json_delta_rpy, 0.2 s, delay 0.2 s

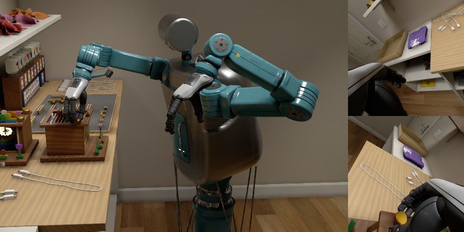R 539 42 154, 0 0 -100, 69 72 0, 23, tips 15 26 124, 24 65 126, 7 64 125. L 298 469 246, 0 0 -100, -91 -42 0, 96, tips 15 12 123, 21 -106 124, 4 -106 125. Base. Camera 705 1598 638, -30 -91 -30, -95 31 1

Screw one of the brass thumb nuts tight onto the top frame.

{"right": {"position": {"x": 0.4, "y": -0.2, "z": -0.2}, "rotation": {"roll": -0.1, "pitch": 0.2, "yaw": -22.2}, "grip": 0.02, "thumb": {"thumb_x": 0.6, "thumb_y": 5.3, "thumb_z": -2.1}, "index": {"index_x": -0.1, "index_y": -3.7, "index_z": -0.9}, "middle": {"middle_x": -0.1, "middle_y": -3.8, "middle_z": -1.7}}}
